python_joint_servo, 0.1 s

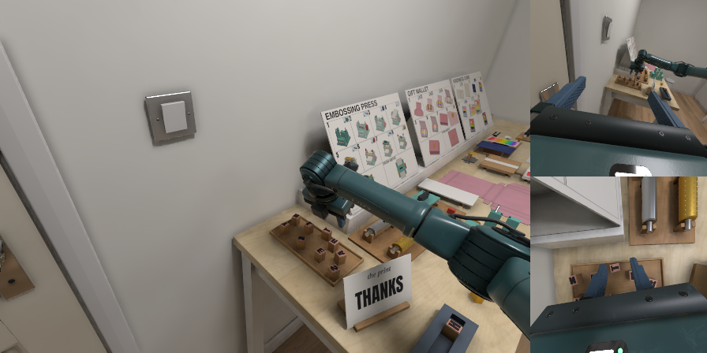R joints 68 28 -65 71 -141 97 86, 622 -270 86, 28 -38 -88, -79 -61 1, 40. L joints -5 32 51 131 -70 81 -31, 346 310 304, 65 -75 -9, -76 -65 -2, 110. Torso joints 382. Base. Camera 119 -13 516, 86 -13 -49, -15 -99 0
right.servo_j([1.195, 0.487, -1.132, 1.238, -2.463, 1.687, 1.504])
right.gripper.move(0.040)
left.servo_j([-0.079, 0.557, 0.895, 2.294, -1.218, 1.410, -0.548])
left.gripper.move(0.110)
torso.move(0.382)
base.move(0.000, 0.000, 0.000)

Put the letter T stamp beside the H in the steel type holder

right.servo_j([1.183, 0.445, -1.146, 1.183, -2.484, 1.643, 1.507])
